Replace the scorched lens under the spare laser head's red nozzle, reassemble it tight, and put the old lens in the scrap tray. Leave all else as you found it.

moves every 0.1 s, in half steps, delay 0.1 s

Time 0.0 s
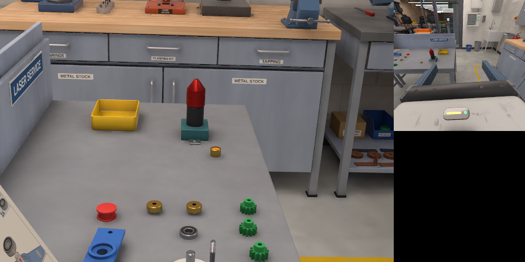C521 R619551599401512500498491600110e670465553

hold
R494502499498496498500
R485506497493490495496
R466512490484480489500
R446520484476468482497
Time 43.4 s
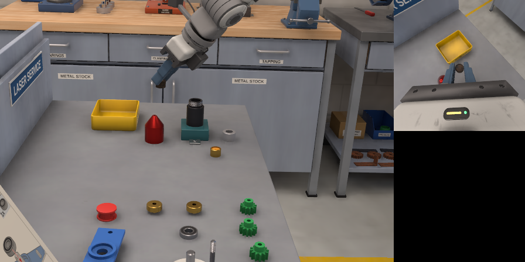C521 R481587540444576533551500586021e592490518

R403506534
R412514531501502504500
R431528525501502504500
R451542519
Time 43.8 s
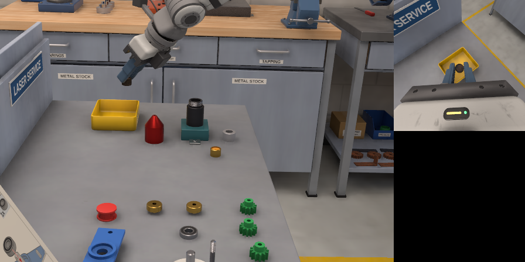C521 R462588547443575535552500585021e580505521

R472548511502502502500
R485546505
R494536501500502502500
R498526500
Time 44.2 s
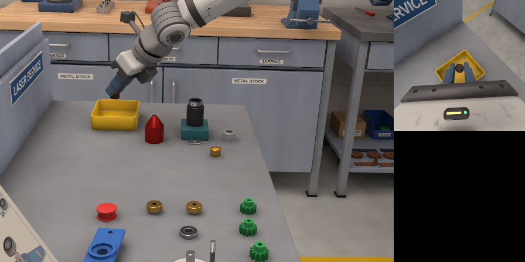C521 R456598549443574536554500584021e574516522

R500514500
hold
R500500500
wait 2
R500512500
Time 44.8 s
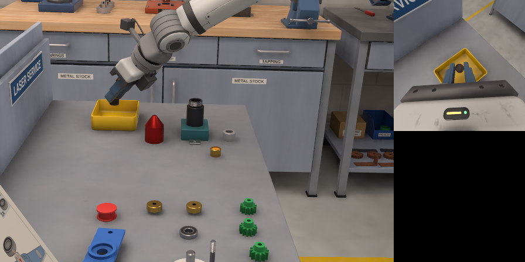C521 R456601549443574536554500584021e573519522

R502526500
R502540500
R500540500
R500534500
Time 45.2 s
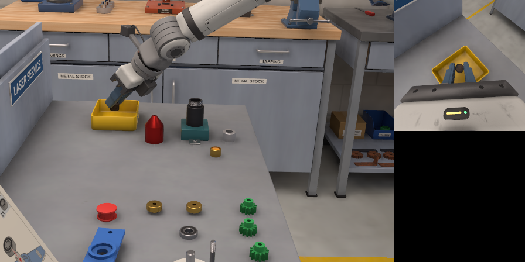C521 R456605549443574536554500584021e572521522

R500522500
R502514502
R500506502
hold
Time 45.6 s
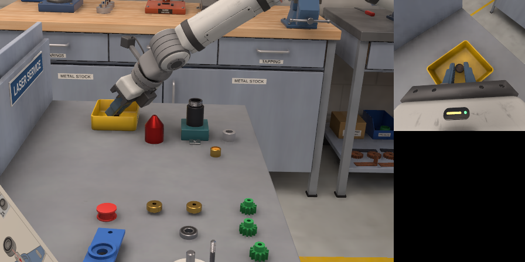C521 R456610549443574536554500584021e571524522

hold
R502504500500500498514
hold
hold
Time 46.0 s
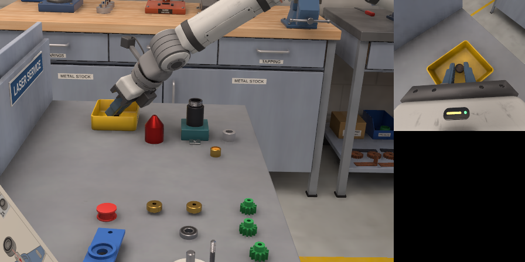C521 R456610549443574536554500584021e571524522

hold
hold
hold
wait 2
R500488502
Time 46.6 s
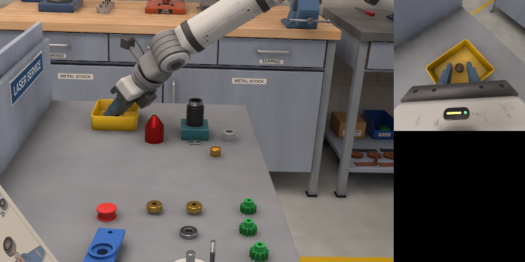C521 R456611549443574536554500584035e571524522

R500472500
R506446497500498500500
R512430490500496500500
R529428478500496500500
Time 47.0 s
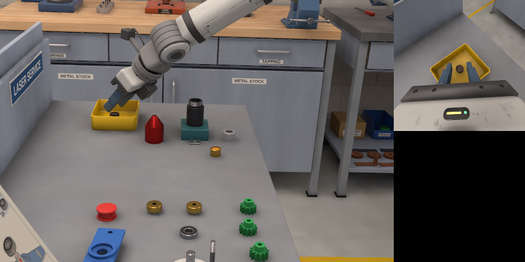C521 R457604549443574536553500585035e572521522

R544442465500494498503
R566464449500492498500
R582480436500492498500
R594494427499490496500
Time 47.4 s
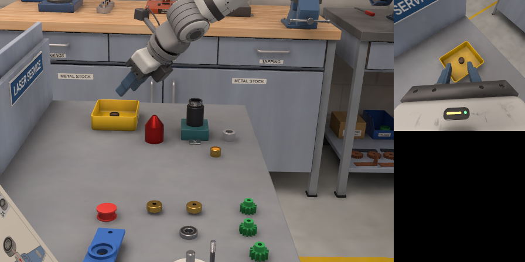C521 R467594541442574533549500587038e579506520

R598498425497488496500
R598502427497488496500
R598500425497488496500
R598500425499488496503
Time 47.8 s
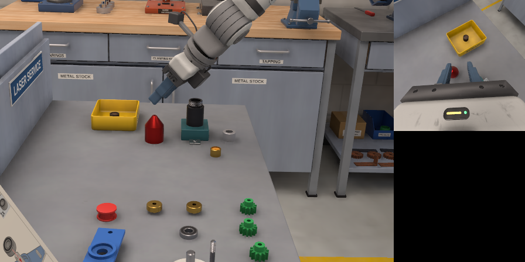C521 R486593526441576528542500591038e590492514

R598502425499490496500
R594504427500490498500
R585508433500492498500
R568518449500494498500
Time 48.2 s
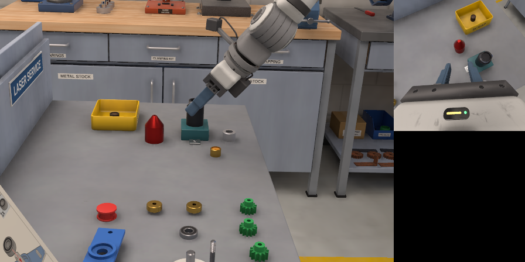C521 R505594511440576523535500594041e600482507

R548532465498496498500
R529542480498496498500
R516544489
R507534495
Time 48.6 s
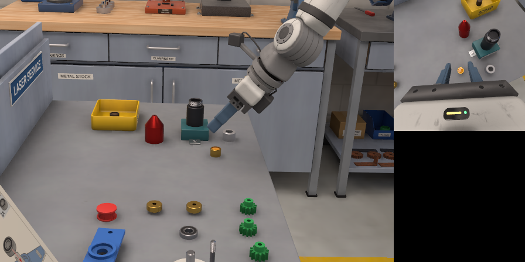C521 R514600504440577520532500595041e603480503

R502524500
R500514502
hold
R500502500
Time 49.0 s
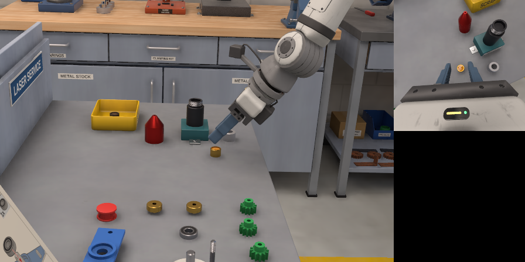C521 R514605504440577520532500595041e600483503

hold
hold
hold
R498508502
R497516505502498500496
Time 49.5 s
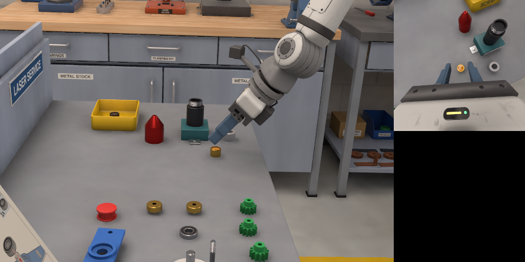C521 R514605504440577520532500595041e600483502

R495526505
R497528505500500500494
R498524502
R500518502
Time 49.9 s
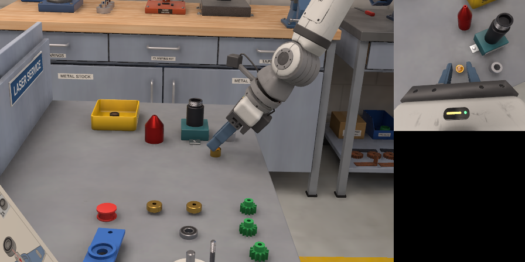C521 R513610505440577520532500595034e597486502

R500510500
hold
hold
R500500500500500500483
hold
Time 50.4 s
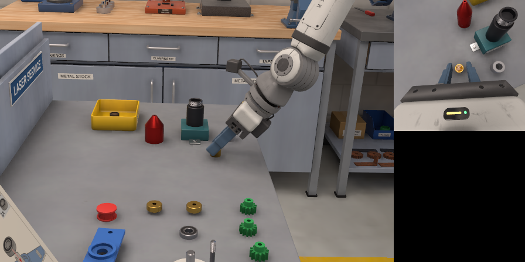C521 R513612505440577520532500595034e595488502

hold
hold
hold
hold
R500492500
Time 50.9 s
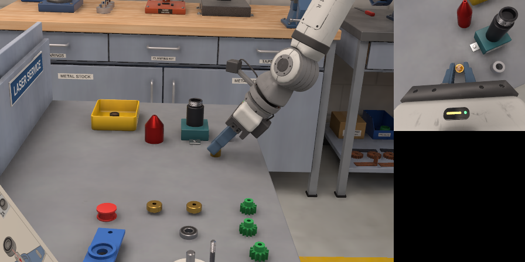C521 R513612505440577520532500595021e595488502

R500480500
R500456500500502500500
R499434504500504500500
R493416518500508500500
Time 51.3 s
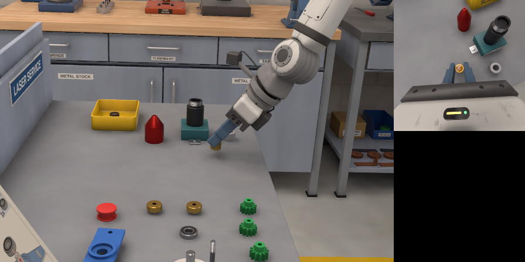C521 R513606505440577521533500595021e597486503

R488410533500512500500
R479420553500514500500
R472436570500514500500
R466458588500514500500
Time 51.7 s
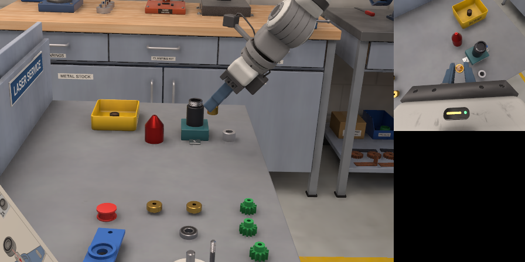C521 R510590512442577525540500592021e606478506

R462476592500512500500
R470492579502510500500
R478500557
R487510531502504502500
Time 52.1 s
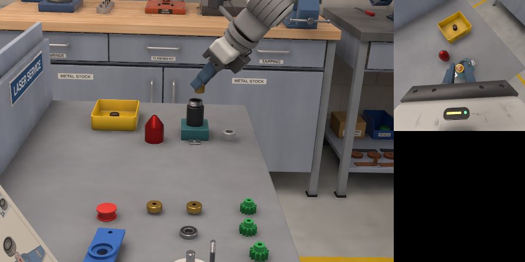C521 R504586529444578530547500588021e605478514

R494516513
R499518504
R500514502
hold
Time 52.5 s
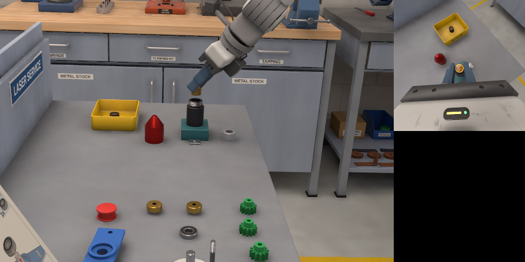C521 R503588532444577531548499588021e602480515

R502504500
hold
hold
hold
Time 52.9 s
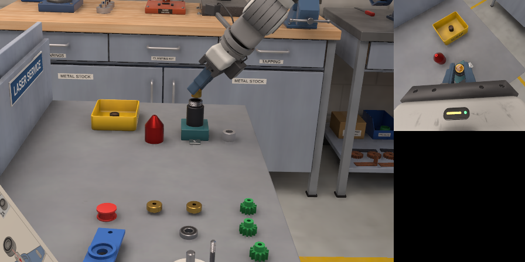C521 R503589532444577531548499588021e602480515

R500500500
R500504500
R500508500
R500510500
R500510500
R500510500
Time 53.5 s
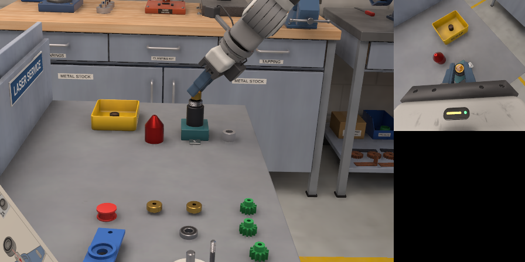C521 R503591532444577531548499588021e601481515

R500508500
R502508500
R502506500
hold
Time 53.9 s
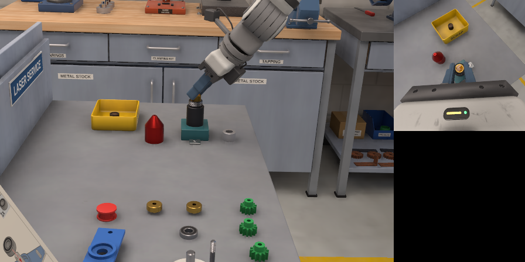C521 R503592532444577531548500588021e600482515

hold
hold
R502500500498500498514
hold
hold
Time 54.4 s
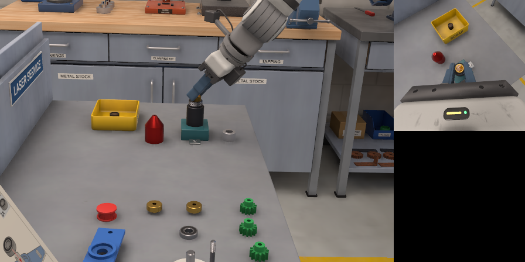C521 R503593532444577531548500588021e600482515

hold
hold
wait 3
R500488500
R500478500
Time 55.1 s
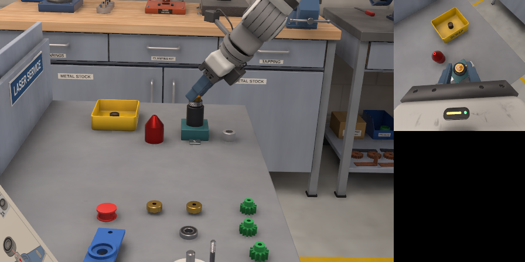C521 R503593532444577530548500588035e600482515

R506468499
R515468495500500500503
R533478492
R548492487500498500507
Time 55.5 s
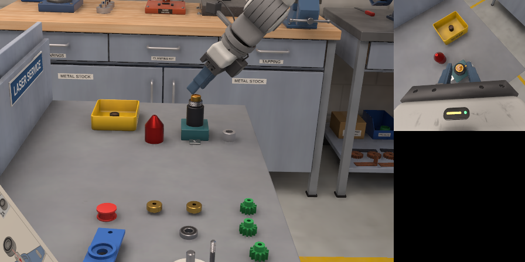C521 R504588531444577530548500588035e603479515

R562512484
R566528482500498500504
R560550483
R546564487
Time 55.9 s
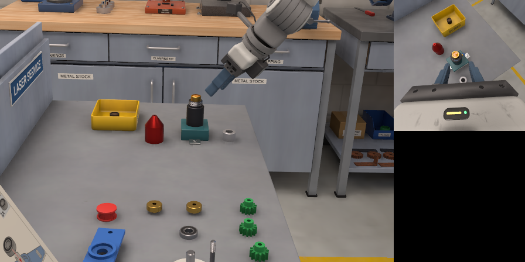C521 R515589528444577530547500588046e609475514

R529568494500500500500
R514560497
R506544499
R502528500500500500503
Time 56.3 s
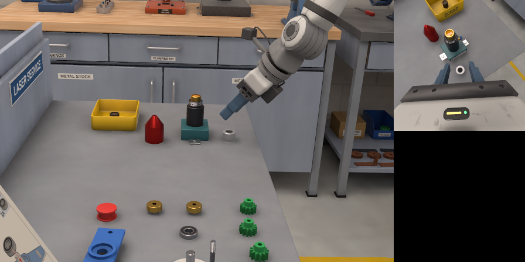C521 R522602527443577530547500589046e604479512

R500514500
R500506500
hold
hold
